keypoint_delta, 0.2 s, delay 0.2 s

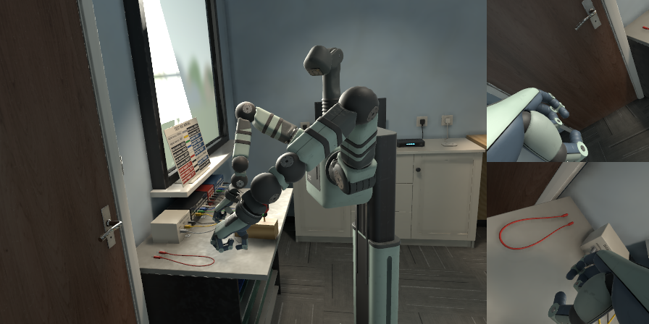R -130 624 1396, 11 99 -3, -98 12 18, 12, tips 14 22 91, 15 58 92, 5 36 63, -8 34 55. L -67 433 804, 0 99 17, 100 0 -1, 13, tips 14 -21 91, 14 -58 92, 6 -37 62, -8 -34 56. Base. Camera 739, -2 25 97, 100 8 0

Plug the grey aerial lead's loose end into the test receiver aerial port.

R535531464485496564496496532m500500500r500500500 L500500500505500500496500500t500500500i500500500m500501499r499500501 B500500500
